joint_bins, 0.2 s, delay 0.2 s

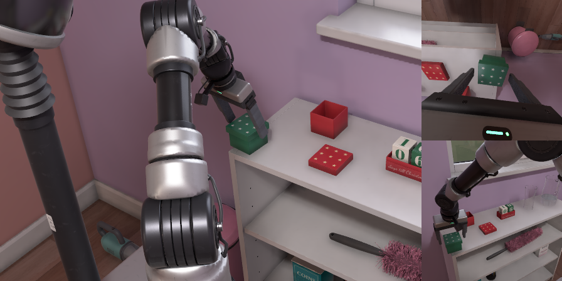R joints -40 48 -7 83 -15 35 53, 585 328 64, 34 -3 -94, 10 99 0, 102. Torso joints 236. Camera -532 -634 1052, 59 57 -57, 64 -76 -11

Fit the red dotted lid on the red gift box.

130 120 129 130 129 133 124 204 128
